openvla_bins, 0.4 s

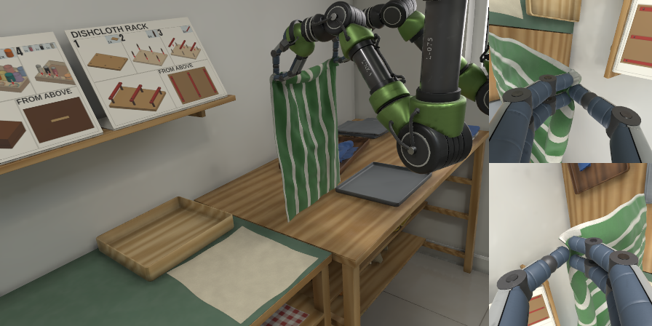R 302 -342 1233, -35 57 74, 57 76 -31, 0, tips 0 -9 145, 12 6 147, -12 5 147. L 94 -244 1048, -40 59 70, -63 -74 26, 0, tips 0 7 145, 12 -6 146, -12 -5 147. Base. Camera 635, -12 -93 -35

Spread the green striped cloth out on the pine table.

128 127 128 128 128 128 1 128 128 128 128 128 128 128 128 128 128 127 128 128 128 128 0 128 128 128 128 128 128 128 128 128 128 128 128
